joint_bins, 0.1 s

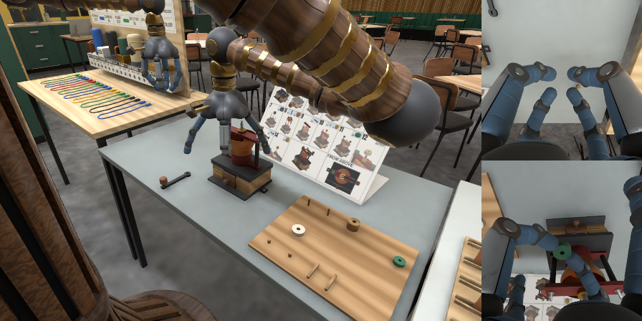R joints 38 57 -104 130 56 -102 52, 413 -26 962, 0 -1 -100, 76 65 -1, 20, tips 0 -20 161, 116 0 177, 1 20 161, -116 0 177. L joints 81 82 -101 128 77 -87 3, 500 391 1049, 0 0 -100, -71 71 0, 31, tips 0 25 179, 25 0 179, 0 -25 179, -25 0 178. Torso joints 459. Base. Camera -72 -517 1343, 64 57 -52, 67 -74 0

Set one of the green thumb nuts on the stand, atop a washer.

118 133 136 119 136 131 125 7 128 128 128 128 128 128 128 128 128 128 128 128 128 128 128 128 128 128 128 40 128 128 128 128 128 128 128 128 128 128 128 128 128 128 128 128
